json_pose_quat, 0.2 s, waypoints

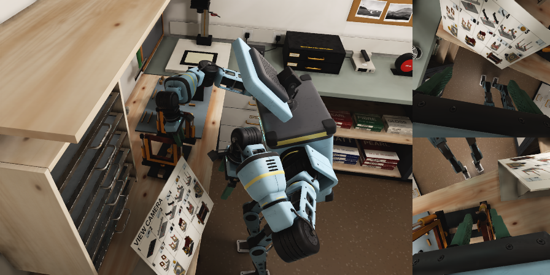R 469 -16 261, -23 6 -97, 27 96 0, 36. L 317 289 353, 26 0 -97, 0 -100 0, 110. Base. Camera 429 955 1175, -5 -73 -68, -100 4 3
{"right": {"position": [0.469, -0.016, 0.261], "rotation": [0.120, -0.133, -0.984, -0.016], "gripper": 0.036}, "left": {"position": [0.317, 0.289, 0.353], "rotation": [0.001, 0.991, -0.001, 0.131], "gripper": 0.110}, "base": [0.000, 0.000, 0.000]}

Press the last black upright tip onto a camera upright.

{"right": {"position": [0.469, -0.018, 0.293], "rotation": [0.119, -0.142, -0.983, -0.013]}}
